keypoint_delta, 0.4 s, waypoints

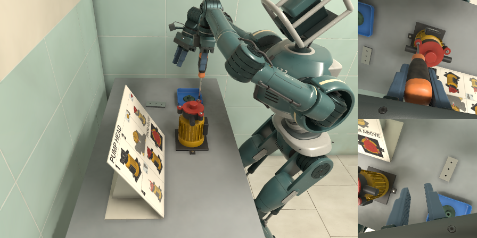R 7 530 1137, -35 91 -23, -53 1 85, 24. L 99 466 982, -8 100 0, 8 1 -100, 29. Base. Camera 808, 2 59 80, 100 -3 0

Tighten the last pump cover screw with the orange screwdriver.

R500500500 L496500506522500525496500447
